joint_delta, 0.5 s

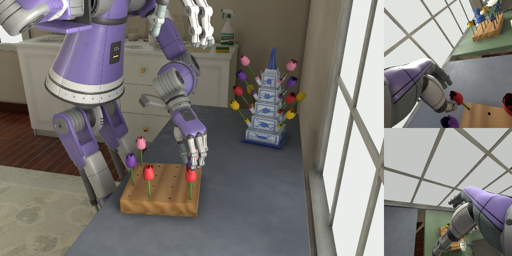R joints 105 64 -53 84 -115 92 -154, 538 -430 526, 0 0 -100, 97 -26 0, 96, tips 15 -12 123, 21 106 124, 4 106 125, -13 107 122. L joints 53 -4 -69 85 0 -67 46, 440 -208 159, 15 -9 -99, -86 49 -17, 38, tips 15 -20 125, 24 -73 126, 7 -72 125, -10 -41 66. Torso joints 495. Base. Camera 836 -944 622, -43 81 -40, 88 47 1

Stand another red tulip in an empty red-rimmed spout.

L524509439447506555565500t500500500i500499500m500499500r500500499 B500500500
